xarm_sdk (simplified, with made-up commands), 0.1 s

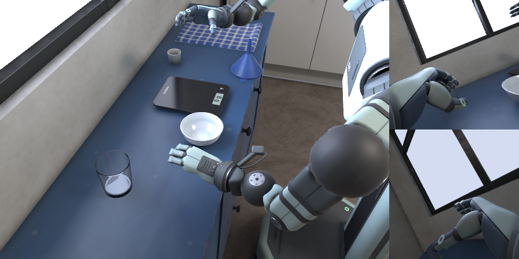R 541 -39 1066, 1 100 -2, 96 0 29, 81, tips 13 -10 103, 18 89 104, 3 90 105, -11 90 102. L 471 289 897, 59 -49 -64, -78 -15 -60, 34, tips 13 -16 104, 18 -62 105, 3 -63 105, -10 -63 102. Camera 292 802 1482, 22 -71 -68, -96 -29 -1
right.set_servo_cartesian([541.2, -39.0, 1066.2, 94.6, -73.4, 175.1])
right.set_gripper_position(850)
right.move_thumb(12.5, -10.3, 103.3)
right.move_index(17.8, 89.0, 104.3)
right.move_middle(3.3, 89.6, 105.3)
right.move_ring(-10.6, 89.9, 102.2)
left.set_servo_cartesian([471.2, 288.8, 897.2, -136.8, -28.2, -102.9])
left.set_gripper_position(358)
left.move_thumb(12.8, -15.7, 104.3)
left.move_index(17.8, -61.8, 105.4)
left.move_middle(3.1, -62.8, 105.1)
left.move_ring(-10.4, -63.0, 102.4)

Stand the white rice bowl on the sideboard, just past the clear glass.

right.set_servo_cartesian([541.3, -39.1, 1066.2, 94.4, -73.3, 175.2])
left.set_servo_cartesian([462.1, 269.8, 895.9, -136.0, -21.2, -110.2])
left.set_gripper_position(357)
left.move_thumb(12.7, -16.3, 104.3)
left.move_index(17.8, -62.2, 105.4)
left.move_middle(3.2, -63.1, 105.2)
left.move_ring(-10.4, -62.8, 102.4)
